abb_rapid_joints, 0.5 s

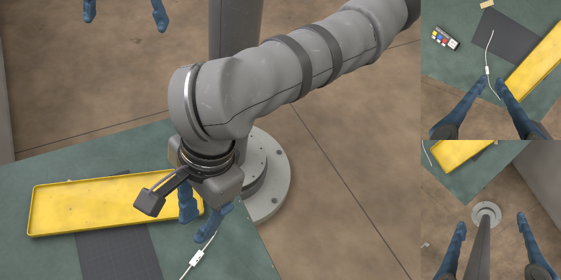R joints 101 38 -88 123 -115 113 -137, 400 -115 1051, 0 0 -100, 8 -100 0, 124. L joints 80 15 -73 54 -141 109 -34, 701 111 944, 8 -7 -99, -58 -81 1, 22. Camera 964 209 1505, -59 -17 -79, -28 96 0
T_ROB_R: MoveAbsJ [101.5,38.2,-88.0,122.8,-114.8,113.4,-136.8], vmax, fine, tool0;
T_ROB_R: g_MoveTo 124.0;
T_ROB_L: MoveAbsJ [80.3,14.7,-72.6,54.1,-141.1,109.4,-33.8], vmax, fine, tool0;
T_ROB_L: g_MoveTo 22.0;

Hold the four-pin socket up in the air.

T_ROB_R: MoveAbsJ [101.4,38.2,-88.0,122.8,-114.7,113.3,-136.8], vmax, fine, tool0;
T_ROB_L: MoveAbsJ [77.5,6.6,-73.2,37.2,-140.4,97.5,-20.5], vmax, fine, tool0;
